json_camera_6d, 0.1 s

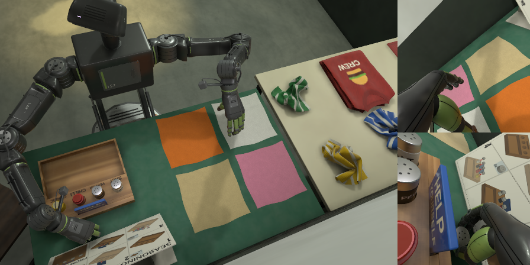R -419 369 1113, -12 44 89, 97 26 0, 30, tips 15 23 124, 24 69 126, 6 68 125, -10 40 62, -21 40 56. L 106 -46 1168, -11 43 89, -37 -85 37, 96, tips 15 12 123, 21 -106 124, 4 -106 125, -13 -107 122, -28 -104 102. Base. Camera 1216, 11 -44 -89
{"right": {"position": [-0.419, 0.369, 1.113], "rotation": [0.227, -0.863, 0.452, 0.966, 0.257, 0.005], "gripper": 0.030, "thumb": [0.015, 0.023, 0.124], "index": [0.024, 0.069, 0.126], "middle": [0.006, 0.068, 0.125], "ring": [-0.010, 0.040, 0.062], "little": [-0.021, 0.040, 0.056]}, "left": {"position": [0.106, -0.046, 1.168], "rotation": [-0.921, 0.292, -0.258, -0.373, -0.852, 0.367], "gripper": 0.096, "thumb": [0.015, 0.012, 0.123], "index": [0.021, -0.106, 0.124], "middle": [0.004, -0.106, 0.125], "ring": [-0.013, -0.107, 0.122], "little": [-0.028, -0.104, 0.102]}, "base": [0.000, 0.000, 0.000]}

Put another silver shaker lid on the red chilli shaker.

{"right": {"position": [-0.419, 0.368, 1.112], "rotation": [0.227, -0.863, 0.452, 0.966, 0.257, 0.005], "gripper": 0.015, "thumb": [0.018, 0.054, 0.114], "index": [0.022, 0.052, 0.121], "middle": [0.005, 0.054, 0.119], "ring": [-0.010, 0.041, 0.059], "little": [-0.021, 0.040, 0.054]}, "left": {"position": [0.106, -0.046, 1.168], "rotation": [-0.921, 0.292, -0.259, -0.373, -0.852, 0.367], "gripper": 0.096, "thumb": [0.015, 0.012, 0.123], "index": [0.021, -0.106, 0.124], "middle": [0.004, -0.106, 0.125], "ring": [-0.013, -0.107, 0.122], "little": [-0.028, -0.104, 0.102]}, "base": [0.000, 0.000, 0.000]}
